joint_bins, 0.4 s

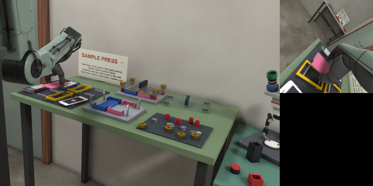R joints -8 0 105 32 -81 -77, 513 170 66, 26 -3 -96, 15 99 1, 34, tips 19 19 149, 20 91 150, 8 53 76, -14 51 68. Torso joints 736. Camera -491 -542 431, 91 27 -31, 31 -95 8

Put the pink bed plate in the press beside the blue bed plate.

161 125 138 139 104 106 43 128 128 128 128 128 128 128 129 127 128 129 127 128
